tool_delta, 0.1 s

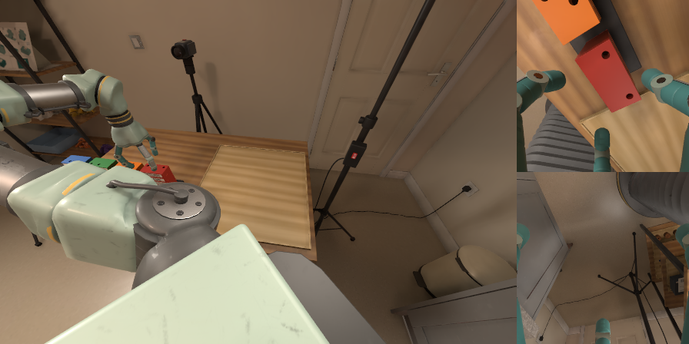R 380 281 -118, 0 100 0, -57 0 82, 142, tips 0 -82 147, 71 41 147, -71 41 147. L -390 398 450, -1 100 0, 15 0 99, 81, tips 0 50 147, 41 -25 147, -41 -25 147. Base. Head 55 45. Camera 576, 0 71 71, 100 0 0

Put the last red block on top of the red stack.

R500500500 L519499443500500500505t500502500i503498500m497498500 B500500500
